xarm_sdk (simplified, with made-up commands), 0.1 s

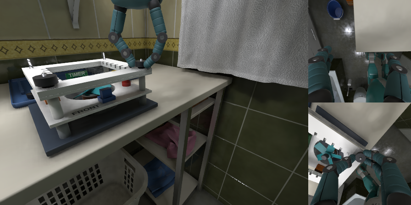R 399 -224 851, 0 -1 -100, -73 -68 1, 16, tips 0 -17 146, 12 16 147, -12 17 147. L 382 269 904, 0 0 -100, 0 -100 0, 126, tips 0 75 145, 12 -74 147, -12 -74 147. Base. Head -40 26. Camera 160 -59 895, 69 -58 -44, -64 -76 0
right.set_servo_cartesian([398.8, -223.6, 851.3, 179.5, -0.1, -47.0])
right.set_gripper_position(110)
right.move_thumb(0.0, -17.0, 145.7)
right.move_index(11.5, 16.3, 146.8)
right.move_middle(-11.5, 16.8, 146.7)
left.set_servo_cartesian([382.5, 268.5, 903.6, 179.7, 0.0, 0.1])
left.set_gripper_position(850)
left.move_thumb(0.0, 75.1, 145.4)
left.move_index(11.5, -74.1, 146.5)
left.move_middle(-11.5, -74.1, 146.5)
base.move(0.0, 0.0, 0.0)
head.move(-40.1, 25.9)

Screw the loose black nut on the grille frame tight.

right.set_servo_cartesian([399.5, -224.2, 851.3, 179.5, -0.2, -74.7])
right.set_gripper_position(0)
right.move_thumb(0.0, 2.6, 136.9)
right.move_index(11.5, 2.4, 141.2)
right.move_middle(-11.5, 0.8, 140.7)
left.set_servo_cartesian([382.4, 268.6, 903.6, 179.7, 0.0, 0.1])
